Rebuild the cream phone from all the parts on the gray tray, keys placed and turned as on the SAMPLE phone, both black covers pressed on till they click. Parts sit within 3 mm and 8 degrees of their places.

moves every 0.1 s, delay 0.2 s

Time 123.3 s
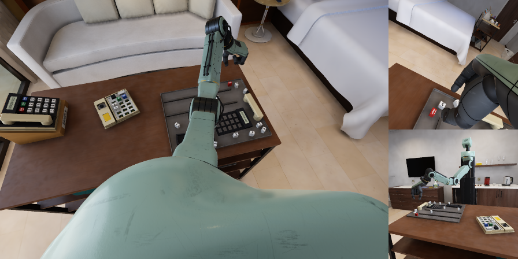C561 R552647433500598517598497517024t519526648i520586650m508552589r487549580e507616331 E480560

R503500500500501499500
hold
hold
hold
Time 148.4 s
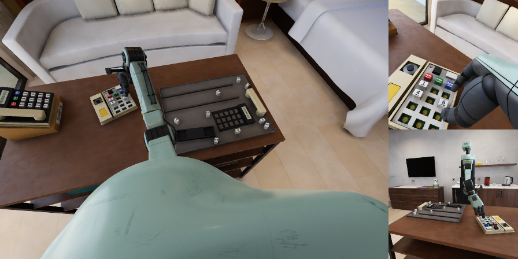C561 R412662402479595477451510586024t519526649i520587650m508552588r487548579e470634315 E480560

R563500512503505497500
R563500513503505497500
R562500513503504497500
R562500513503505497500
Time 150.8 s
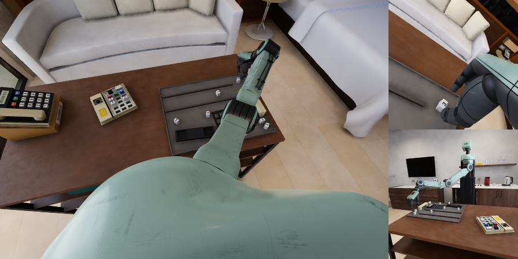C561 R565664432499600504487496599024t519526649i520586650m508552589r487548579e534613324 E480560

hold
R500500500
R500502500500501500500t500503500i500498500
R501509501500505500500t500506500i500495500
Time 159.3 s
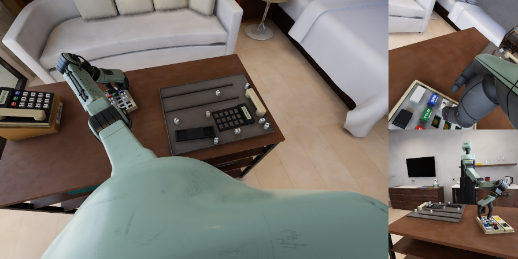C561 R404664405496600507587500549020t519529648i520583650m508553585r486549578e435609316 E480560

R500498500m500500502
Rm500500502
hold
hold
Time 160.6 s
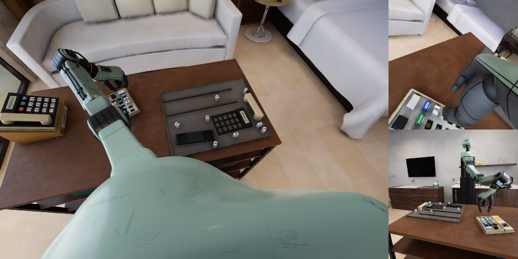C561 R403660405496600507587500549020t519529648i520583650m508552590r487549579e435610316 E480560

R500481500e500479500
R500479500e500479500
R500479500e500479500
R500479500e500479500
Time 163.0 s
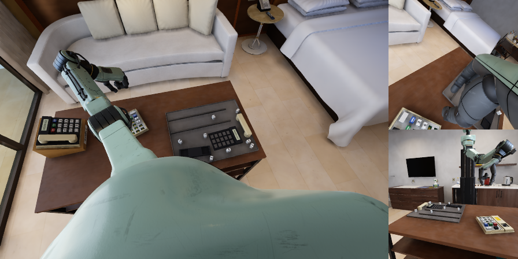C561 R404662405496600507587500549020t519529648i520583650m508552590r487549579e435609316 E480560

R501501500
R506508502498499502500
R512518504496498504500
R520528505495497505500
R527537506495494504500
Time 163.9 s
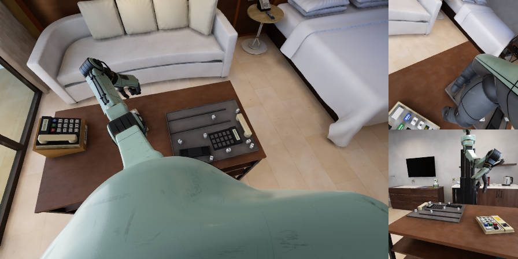C561 R416679407490599497581510558020t519529648i520583650m508552590r487549579e446621315 E480560

R533534492499472498500
R531529491500470497500
R528525489500469498500
R526522488500470498500
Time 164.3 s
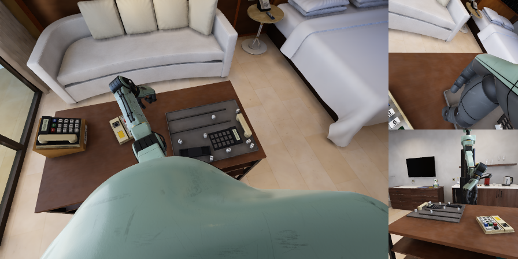C561 R432697405497600491553509584020t519529648i520583650m508552590r487549579e461639306 E480560

R524518488501470498500
R522515487501471499500
R520513487501472499500
R518512487500472499500
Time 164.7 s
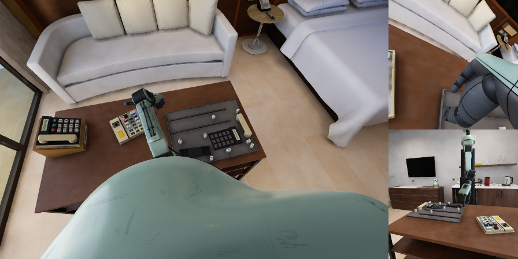C561 R443707399505600492509508599020t519529648i520583650m508552590r487549579e474651294 E480560

R517511487500472499500
R517510487501472499500
R517509486501472499500
R516507486501473499500
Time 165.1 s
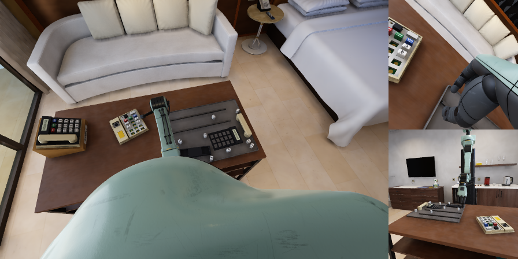C561 R452713394510599496466507594020t519529648i520583650m508552590r487549579e482656286 E480560

R515506486501473499500
R514507485500472499500
R514507485500471499500
R515506485500470500500
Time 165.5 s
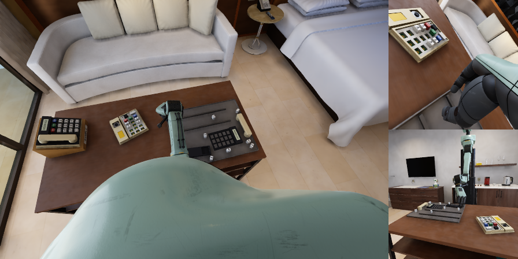C561 R459716388512599503430506571020t519529648i520583650m508552590r487549579e488658282 E480560

R515505484500469500500
R514504484500469500500
R514504484500470500500
R514503484500470499500
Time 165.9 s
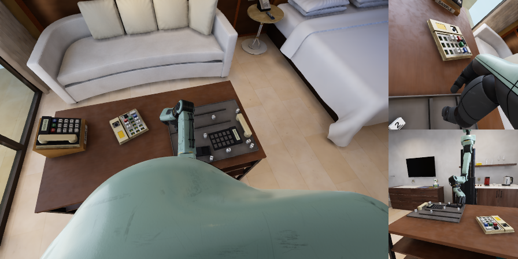C561 R465719381510599511406506533020t519529648i520583650m508552590r487549579e492658284 E480560

R513503483500469499500
R513502484500469500500
R512502484500469500500
R512502484499469500500
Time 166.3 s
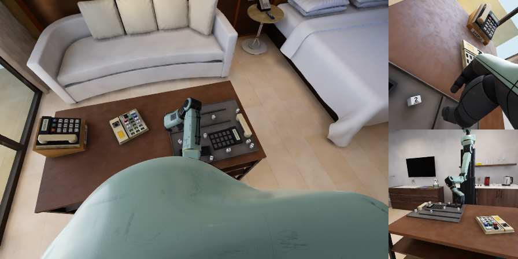C561 R471720374504599516401506486020t519529648i520583650m508552590r487549579e495656288 E480560

R512501484499470500500
R511500485500472500500
R509501487499475500500
R506506492496482502500
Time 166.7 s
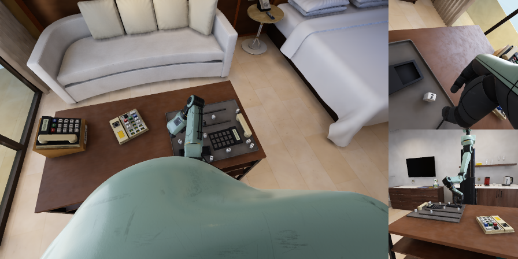C561 R475721366494598517418505443020t519529648i520583650m508552590r487549579e496653293 E480560

R504512496493489503500
R503515499494495503500
R502514501496498502500
R501508500
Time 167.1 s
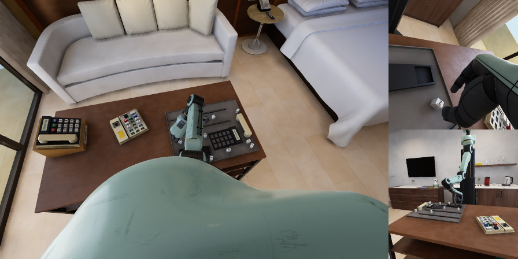C561 R478724362485598511438499422020t519529648i520583650m508552590r487549579e496650300 E480560

hold
hold
hold
R499509501500501500500i500499500
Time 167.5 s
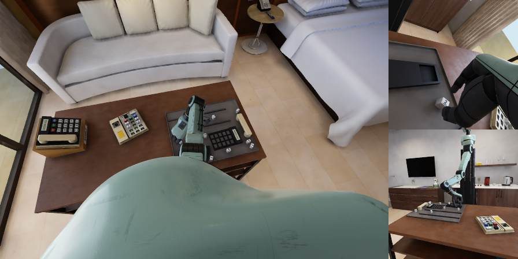C561 R478728362483598507439495421020t519529648i520583650m508552590r487549579e497647304 E480560

R498518501t500504500i500495500
R497517501t500507500i501492500
R498512501t500510500i501490500
R499506501t500510500i500495500
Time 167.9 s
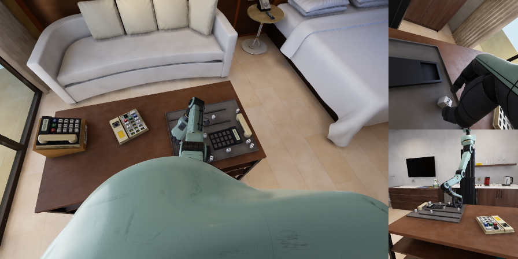C561 R478732362483598507438495421018t519530648i520582650m508552590r487549579e497645306 E480560

Rt500502500i500495500
Rt500502500i500496500
Rt500499500i500498499
Rt501505499i501495498m500500498r500500499
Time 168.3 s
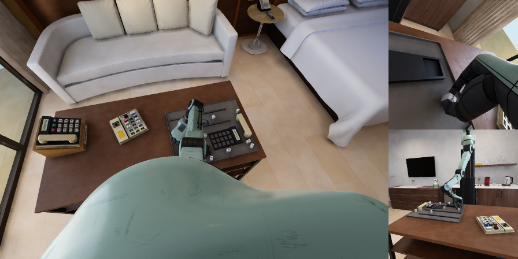C561 R477735363483598507438495421004t519540648i521574650m508552590r487549579e497644308 E480560

Rt501511497i501491497m500499496r500500496
Rt502512497i502490497
Rt501512497m500500496r500500496
R500498500i502489497m500500496r500500497
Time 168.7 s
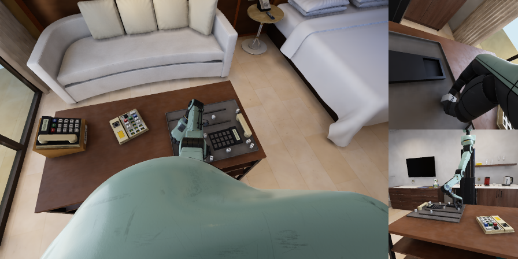C561 R477735363483598507438495421003t519540648i521571649m508552588r487549578e497644308 E480560

R500495500m500500496r500500497
R500488500m500500496r500501497
R499479500500501500500
R497468504499503500500m500500496r500501497
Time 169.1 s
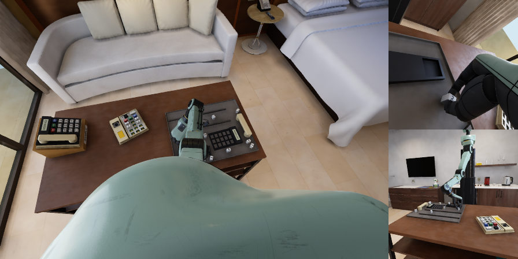C561 R477734363483598507438496421001t519541648i522571650m508552583r487549573e497644307 E480560

R493463509498506500500
R482472523497514500500m500501497r500501497
R471486536496522500500
R464493541495527501500
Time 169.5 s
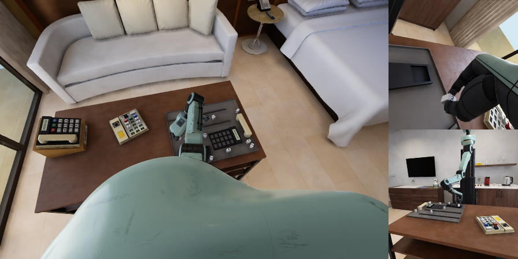C561 R476721365484598507434495425002t519541648i522571650m508552578r487550570e496647304 E480560

R461495539495529502500t502511496m500501499r500501499
R460494535496529502500
R458493532496530503500
R457492529497530504500
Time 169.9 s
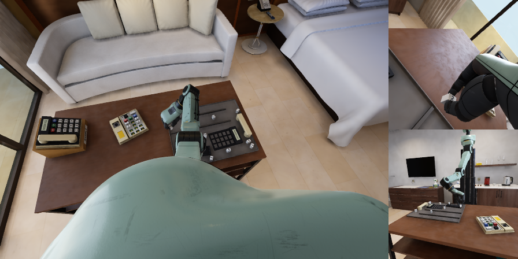C561 R461717381486599505411490455002t519541648i522571650m508553577r487551568e494639313 E480560

R456492525498530504500
R456491521498530504500
R456490517498529505500
R456489513499529505500
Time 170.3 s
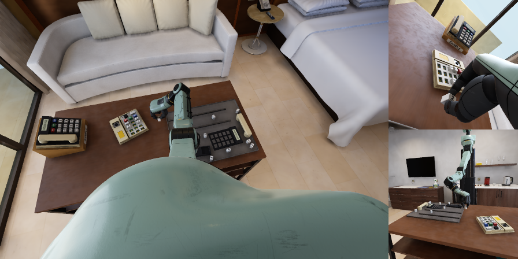C561 R443713394485599505401485500002t519541648i522571650m508554576r486552567e488638314 E480560

R457489509500529505500
R460489505500527505500
R463488503500524505500
R466488501501522505500
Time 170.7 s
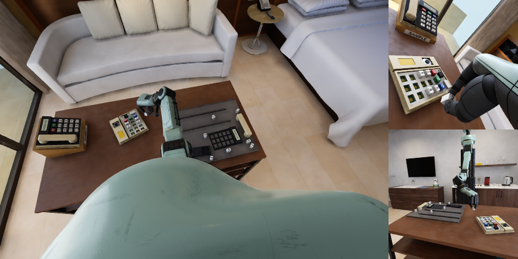C561 R424709401482598509412480542002t519541648i522571650m508554576r486552567e481645304 E480560

R469489498501521504500
R472490497501519503500
R475490496502517503500
R477490495502516503500
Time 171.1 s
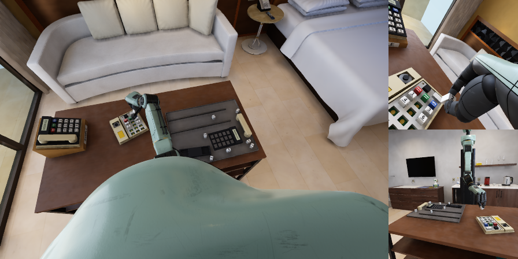C561 R409704402480597515433475570002t519541648i522571650m508554576r486552567e474650295 E480560

R482493496501512502500t503511497
R488494497501508501500
R494496499501504501500
hold
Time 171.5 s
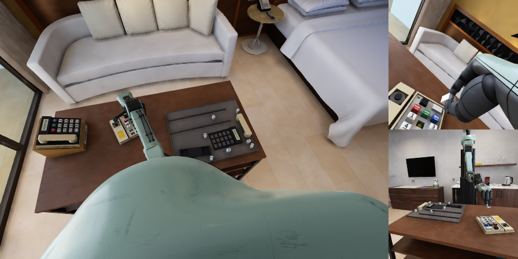C561 R399700401480596521452472583002t519541648i522571650m508554576r486552567e469652290 E480560

hold
R500501500
R500504500e500504500
R500509500e500511500
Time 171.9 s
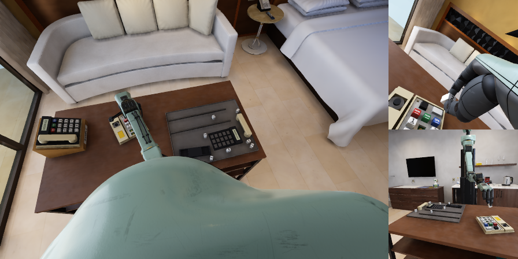C561 R397699400480595522455471584002t520541648i522571650m508554576r486552567e468652289 E480560

R500516500e500518499
R500522500e500521500
R500527500e500521500
R500525500e500520500
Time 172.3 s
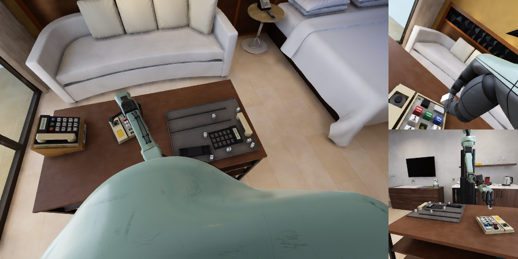C561 R397699400480595522455471584002t520541648i522571650m508554576r486552567e468652289 E480560

R500521500e500520500
R500519500e500520500
R500519500500501500500e500520500
R500518500e500520499
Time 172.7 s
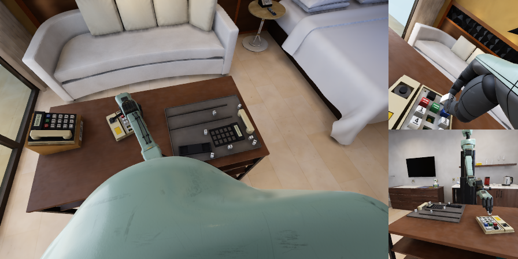C561 R397701400480595522455471584002t520541648i522571650m508554576r486552567e468652289 E480560

R500520500e500520500
R500519500e500520500
R500518500e500520500
R500514500e500520500
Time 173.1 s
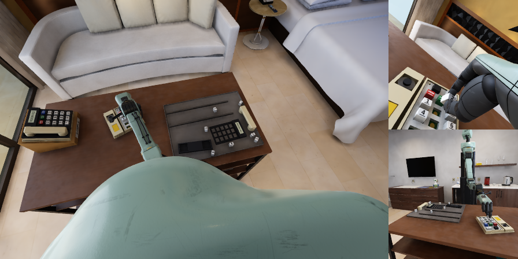C561 R397701400480595522456471585002t520541648i522571650m508554576r486552567e468652289 E480560

R500507499e500514500
hold
R500500500
hold
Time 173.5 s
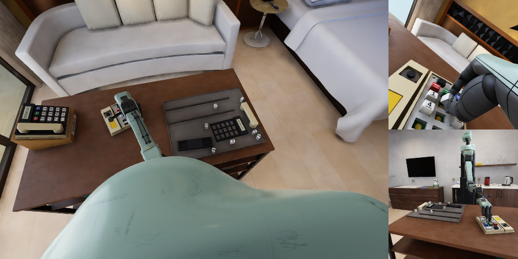C561 R397698400480595522456471585002t520541648i522571650m508554576r486552567e468652289 E480560

hold
R501501500
R502504500502500500500
R502506500503500501500
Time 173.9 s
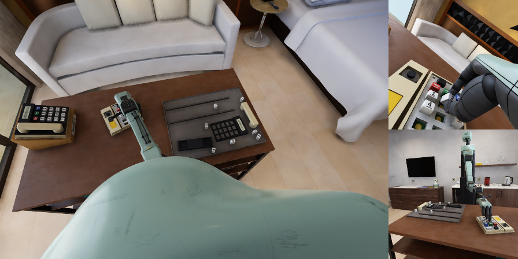C561 R397699400480595522456471585002t520541648i522571650m508554576r486552567e468652289 E480560

R501507499
R501506500501500500500
hold
R501501500
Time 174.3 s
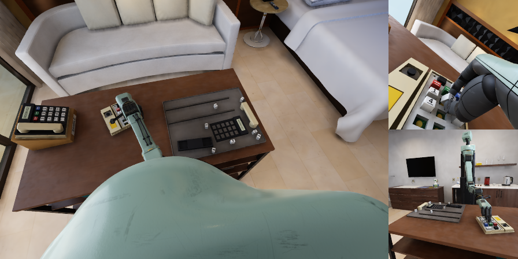C561 R398701400479595525456468584002t520541648i522571650m508554576r486552567e469653288 E480560

R502501499500500499500
R502501499499500498500
R499501500500500494500
R496502500501501489500
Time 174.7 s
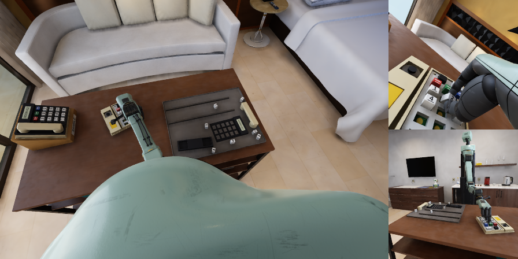C561 R398702400480595525455469584002t521541648i522571650m508554576r486552567e469653288 E480560

R494503499502501486500t500510497
R494502499503501486500
R496501499502501491500
R499501500
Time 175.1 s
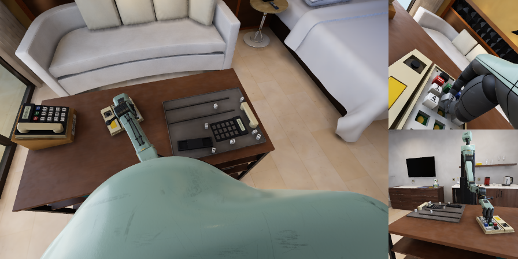C561 R397702400497596527451475584002t520541648i522571650m508554576r486552567e465651289 E480560

hold
hold
Rt501505499i501494498
R500502500t499500500i500499500
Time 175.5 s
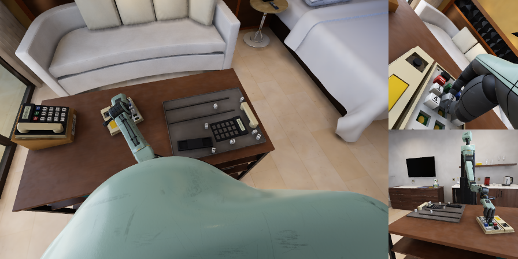C561 R397702400502596528451477584002t520541648i522571650m508554576r486552567e463650290 E480560

Rt500499500i500501500
Rt500499500
Rt500498500i500500499
R500500500i500501499
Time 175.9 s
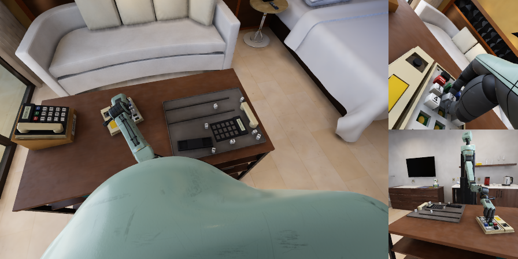C561 R397702400502596528451476584004t520541648i522573651m508554576r486552567e463650290 E480560

R500497500t500493501i499505500m500500501r500500501
R500493500t500487501i498510500m500501504r500498505
R500487501t500490501m500499508r500497508
R500482500t500495500i499507500m500496507r500497508
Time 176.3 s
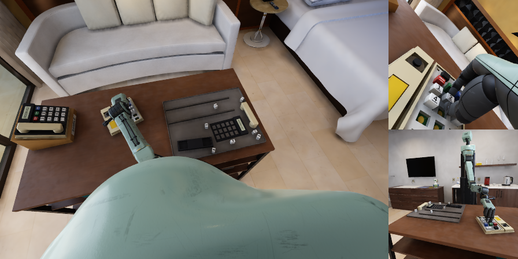C561 R397702400502596528451477584009t520537648i521576650m508554577r486552568e463650290 E480560

R503480500i500502500m499499507r500499506
R508481499500499499500m499500506r500500504
R522487496500497498500i500499500r500500503
R536493493500496498500
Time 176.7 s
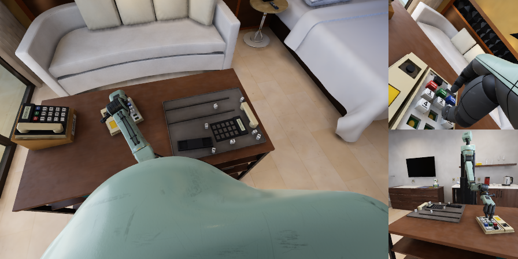C561 R398694400502596528451476584019t520530648i520584650m508552586r487548577e463650289 E480560

R549497490500495498500
R556499487500493497500
R558501485500493496500
R558501484500493496500
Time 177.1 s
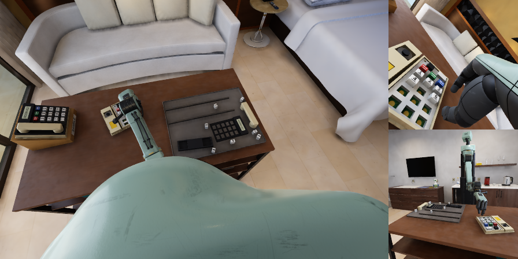C561 R415690396503596529444478580020t520529648i520584650m508552589r487548580e472655284 E480560

R558501481500493496500
R558501479500493496500
R557501477500492495500
R556501476500492495500
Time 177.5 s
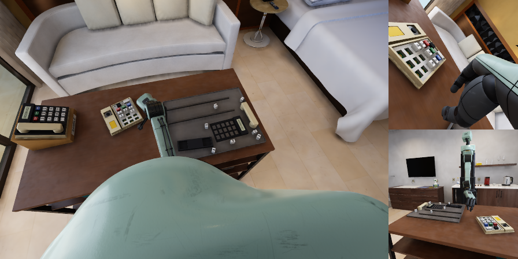C561 R441690388505595531434480573020t520529648i520584650m508552589r487548580e484661273 E480560

R555502474501492495500
R554502472501491495500
R553501471501491495500
R553501469501491495500
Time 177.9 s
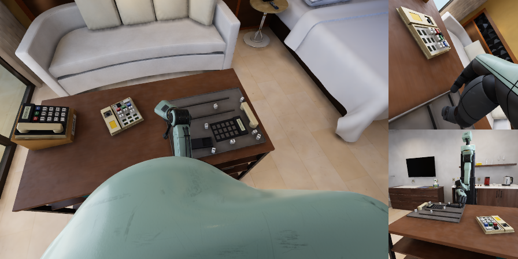C561 R465691376507594533424483563020t520529648i520584650m508552589r487548580e492664261 E480560

R552501467501491495500
R550501466501490495500
R548502464502489495500
R547502463502489494500
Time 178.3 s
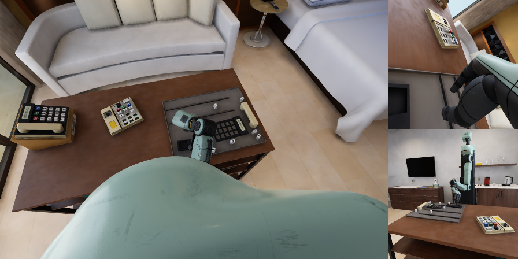C561 R488690362508592538415487550020t520529648i520584650m508552589r487548580e494665250 E480560

R545502463502489494500
R544502463502489495500
R541502464502489495500
R537502467502489495500
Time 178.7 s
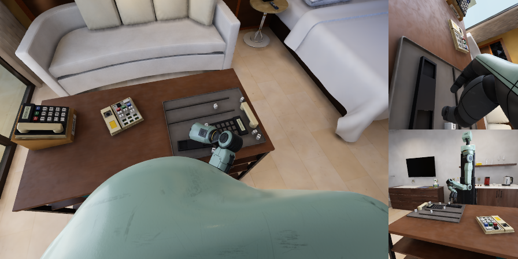C561 R508690345507589544406491534020t520529648i520584650m508552589r487548580e492665244 E480560

R529508474502491496500
R520516482501494497500
R511519490500497498500
R504517496
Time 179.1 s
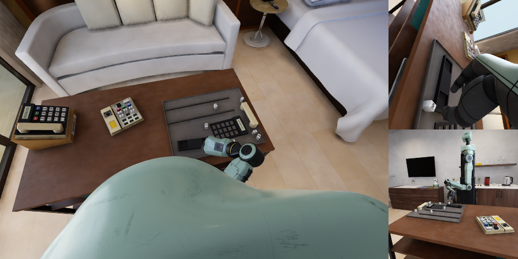C561 R522693332505586550402494519020t520529648i520584650m508552589r487548580e492665244 E480560

R501510499499500499500
hold
hold
R500508503
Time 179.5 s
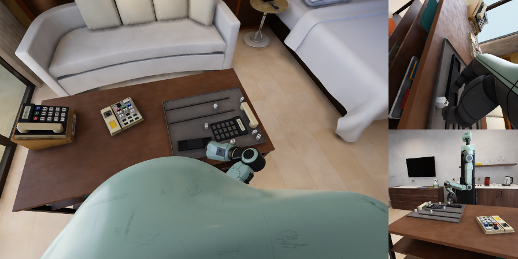C561 R524698330505586550402496517020t520529648i520584650m508552589r487548580e491665243 E480560

R501516506t500503500i500496500
R501516507500501500500t500507500i501492500
R501511506t500510500i501489500
R501505503t500510500i501490500
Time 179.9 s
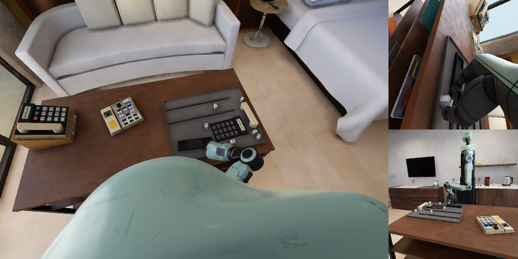C561 R524703332505587550402496517017t520531648i520582650m508552589r487548580e491665244 E480560

Rt500501500i500497499
R500500500i500499500
Rt500502499i500496499
Rt500508498i501491498m500500497r500501497
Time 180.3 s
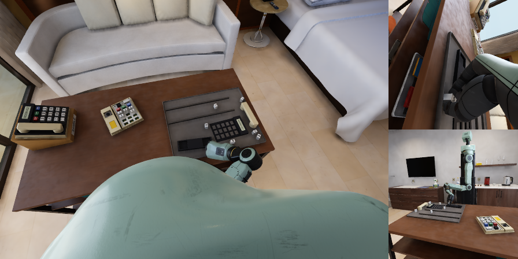C561 R525705333505586550402496518005t520538648i521572650m508552589r487548580e492665244 E480560

Rt501512497i502488496m500500496r500500496
hold
Rm500500496r500500497
R500498500t501511497m500500496r500500497
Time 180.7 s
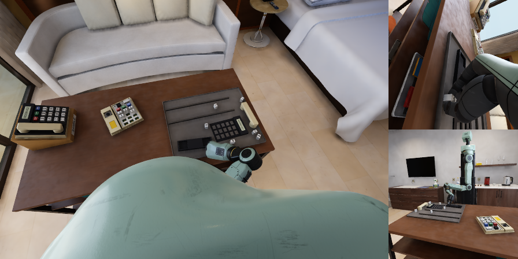C561 R525705333506586550402496518003t519539648i522570649m508553586r487549577e492665244 E480560

R500495500r500500497
R500487500m500500496r500501497
R498479501t502511497r500501497
R493470505499502501500m500500496r500501497
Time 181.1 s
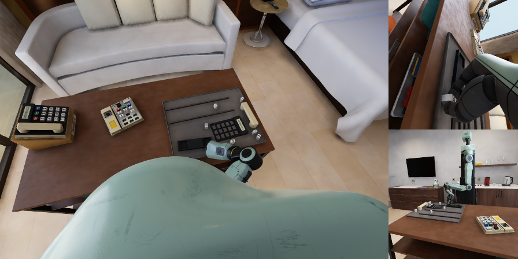C561 R525703333506586550402496518003t519539648i522569649m508553582r487549573e492665244 E480560

R486466510498505502500
R474473521498508503500m500501497r500501497
R462484530498512504500
R456493533498513505500
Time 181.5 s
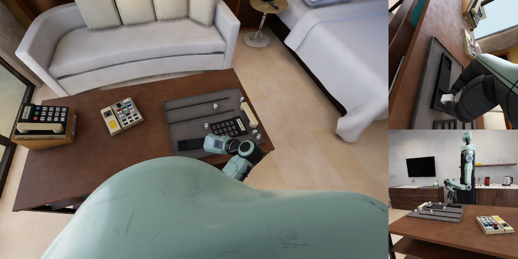C561 R520690337507588548403495524003t520540648i522569649m508553578r487550570e493665245 E480560

R454497533499513506500m500500499r500501499
R454499533500512506500
R453500531500511505500
R452501531500511505500
